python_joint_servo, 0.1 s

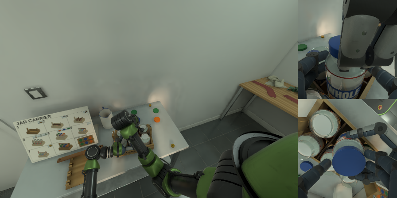R joints -29 18 117 -43 -114 -125, 509 -62 182, 6 5 -100, -64 77 0, 59, tips 0 -37 145, 12 38 146, -12 40 147. L joints -8 0 101 82 -95 19, 505 -55 141, 49 -85 -21, -87 -50 1, 62, tips 0 39 144, 12 -40 147, -12 -42 147. Torso joints 634. Base. Head -20 41. Camera 113 -28 808, 71 -26 -66, -34 -94 0
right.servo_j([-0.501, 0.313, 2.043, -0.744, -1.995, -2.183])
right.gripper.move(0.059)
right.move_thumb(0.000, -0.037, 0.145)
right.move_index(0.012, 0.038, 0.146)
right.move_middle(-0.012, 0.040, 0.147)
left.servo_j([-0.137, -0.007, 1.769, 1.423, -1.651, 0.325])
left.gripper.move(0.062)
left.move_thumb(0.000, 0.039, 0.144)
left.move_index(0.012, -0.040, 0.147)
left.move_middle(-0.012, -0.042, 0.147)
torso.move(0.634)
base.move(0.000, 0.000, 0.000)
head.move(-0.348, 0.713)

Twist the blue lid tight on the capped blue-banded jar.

right.servo_j([-0.499, 0.308, 2.051, -0.726, -1.978, -2.209])
right.gripper.move(0.063)
right.move_thumb(0.000, -0.040, 0.145)
right.move_index(0.012, 0.040, 0.146)
right.move_middle(-0.012, 0.040, 0.146)
left.servo_j([-0.137, -0.008, 1.774, 1.421, -1.648, 0.326])
left.gripper.move(0.048)
left.move_thumb(0.000, 0.004, 0.134)
left.move_index(0.012, -0.008, 0.139)
left.move_middle(-0.012, -0.009, 0.138)
